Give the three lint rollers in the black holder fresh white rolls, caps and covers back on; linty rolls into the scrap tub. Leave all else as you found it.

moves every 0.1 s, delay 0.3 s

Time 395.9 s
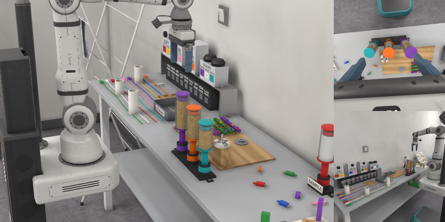C522 R515639702501600499462501592110e422579692

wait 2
Re500496500
R500501500e500492500
Re500487500
Re501485500
Re501482500
Re502480500
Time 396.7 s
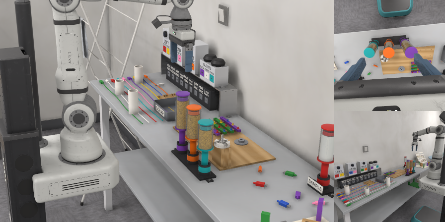C522 R515639702501600499462501592110e422577692

Re502478500
Re503477500
Re503478500
R499500500e503479500
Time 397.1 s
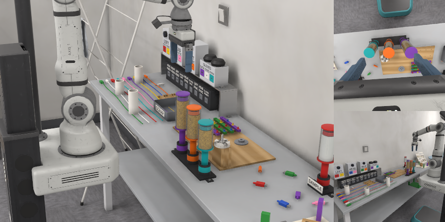C522 R515639702501600499462501592110e423571692

Re503482500
R500499500e503484500
R500499500e503488500
Re502491500
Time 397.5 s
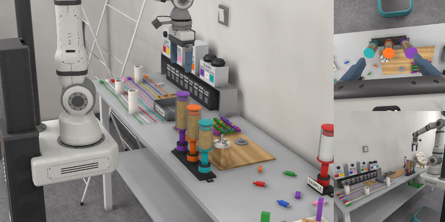C522 R515639703500600499462501592110e424562692

hold
hold
hold
hold
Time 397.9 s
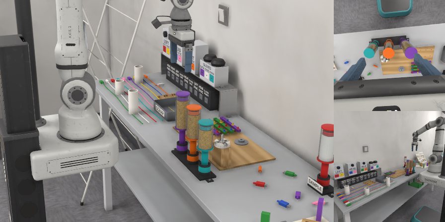C522 R515639703500600499462501592110e425556692

B500500501
B500500505
B500500512
B500500522
B500500533
B500500543
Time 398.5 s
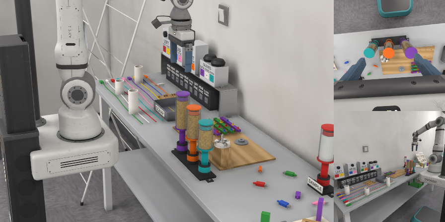C522 R515639703500600499462501592110e425556692

R500500501 B500500553
B500500563
B501500573
B501501583
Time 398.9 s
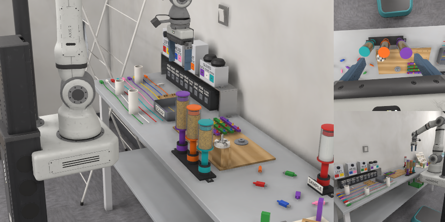C522 R513639708501600499456501590110e425556692

R500499501 B501501592
B500501597
B500502604
B500502610
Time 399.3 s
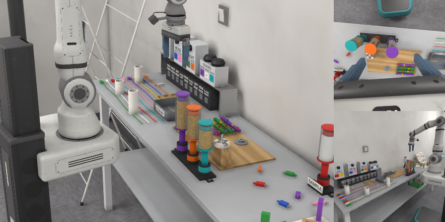C522 R510639722501600499444501583110e424556694

B500502616
R499500498 B501503620
B504506621
B499500613
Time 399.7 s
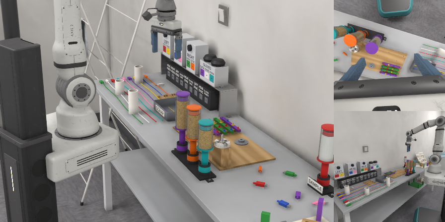C522 R500639741501600499428501569110e423556695

B498500616
B500505611
B498503611
B496500611
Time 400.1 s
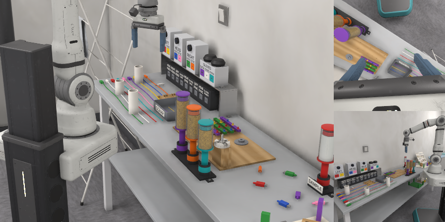C522 R484639761501600500412501548110e421556697

B500506607
B500506604
B498502599
B500505598
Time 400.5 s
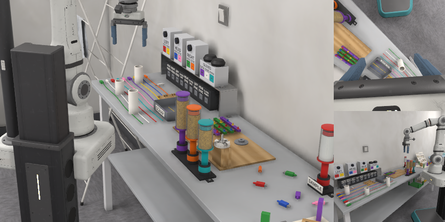C522 R463638775500600501403500524110e418556698

B502508590
R494502506 B498503579
B498503578
B501508570
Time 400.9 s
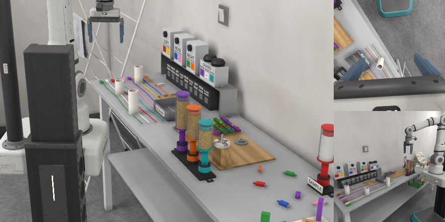C522 R438639786501600500400501500110e414556699

B499505561
B497503556
R506498497 B497506549
B497507544
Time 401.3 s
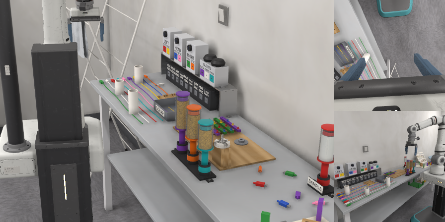C522 R420639790501600500401501483110e412556700

B497506537
B498506529
hold
R499501501 B501507510
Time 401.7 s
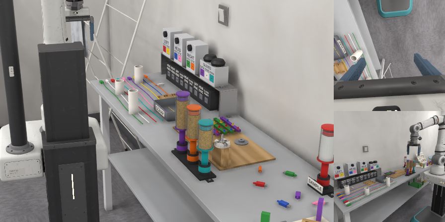C522 R412639789501600500404501474110e412556699

B508507500
B518507487
B526505470
B533504454
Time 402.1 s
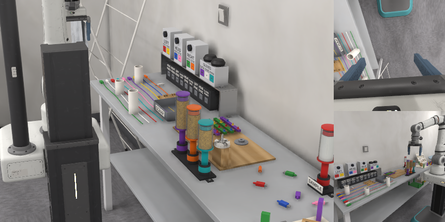C522 R409639789501600501405501470110e411556699

R502500501 B539502439
B545500428
B550499420
R501500500 B554498416
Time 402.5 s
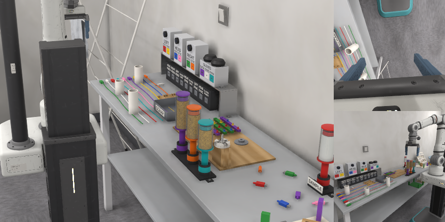C522 R407639800501600501404501472110e408556708

R500500499500501500500 B555496413
B555495412
B554494414
B553492420
